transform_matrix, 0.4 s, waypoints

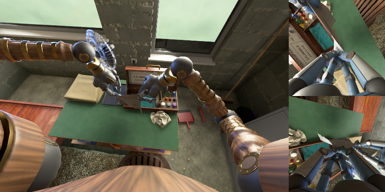R 435 45 1170, 0 57 -82, 71 58 41, 1, tips 0 -8 180, 10 1 180, -1 12 185, -11 2 184. L 475 202 1146, 0 -26 -97, -99 -13 4, 0, tips 0 11 181, 9 0 182, -2 -7 183, -14 -2 179. Camera 103 4 1707, 53 4 -85, 7 -100 0
right matrix: -0.708 0.706 0.003 0.435 0.581 0.581 0.571 0.045 0.401 0.406 -0.821 1.170; gripper: 0.001; thumb: 0.000 -0.008 0.180; index: 0.010 0.001 0.180; middle: -0.001 0.012 0.185; ring: -0.011 0.002 0.184
left matrix: 0.140 -0.990 -0.003 0.475 -0.957 -0.134 -0.257 0.202 0.254 0.039 -0.966 1.146; gripper: 0.000; thumb: 0.000 0.011 0.181; index: 0.009 0.000 0.182; middle: -0.002 -0.007 0.183; ring: -0.014 -0.002 0.179

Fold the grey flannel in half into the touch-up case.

right matrix: -0.708 0.706 0.003 0.435 0.580 0.580 0.572 0.043 0.403 0.406 -0.820 1.170; gripper: 0.000; thumb: 0.000 0.019 0.161; index: -0.029 0.000 0.150; middle: 0.000 -0.035 0.152; ring: 0.034 0.000 0.151
left matrix: 0.137 -0.991 -0.003 0.475 -0.958 -0.132 -0.253 0.204 0.250 0.037 -0.967 1.146; thumb: 0.000 -0.018 0.161; index: -0.031 0.000 0.151; middle: 0.000 0.037 0.152; ring: 0.022 0.000 0.153
